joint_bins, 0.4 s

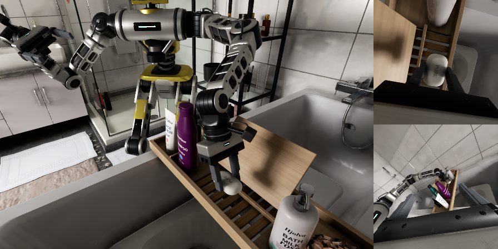R joints 24 34 11 113 -71 80 -12, 426 -185 950, 28 95 -11, 86 -30 -42, 110. L joints 88 37 -114 60 -100 60 76, 605 357 654, 25 24 -94, 70 -71 0, 49. Torso joints 224. Camera 999 334 1048, -85 -17 -50, -18 98 -3

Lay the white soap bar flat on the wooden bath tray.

128 128 128 128 128 128 128 255 116 125 128 119 127 117 126 90 128
